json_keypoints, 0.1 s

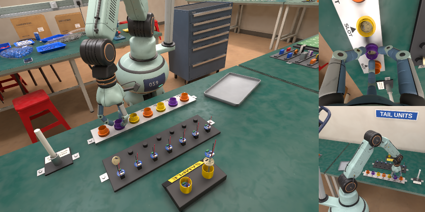R 336 -332 43, 1 0 -100, 73 -68 1, 34, tips 0 -25 146, 22 12 146, -22 12 146. Base. Camera 853 -441 439, -72 40 -57, 54 84 -9
{"arm": {"points": [335.5, -331.0, 162.9, 316.7, -313.2, 42.7, 355.8, -349.9, 43.1], "thumb": [0.0, -24.7, 146.4], "index": [21.7, 11.9, 146.2], "middle": [-21.7, 12.2, 146.5]}, "base": [0.0, 0.0, 0.000]}

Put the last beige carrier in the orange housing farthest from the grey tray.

{"arm": {"points": [335.5, -331.0, 166.9, 316.6, -313.2, 46.7, 355.8, -350.0, 47.1], "thumb": [0.0, -24.8, 146.4], "index": [21.8, 12.3, 146.1], "middle": [-21.4, 12.0, 147.0]}, "base": [0.1, 0.0, 0.000]}
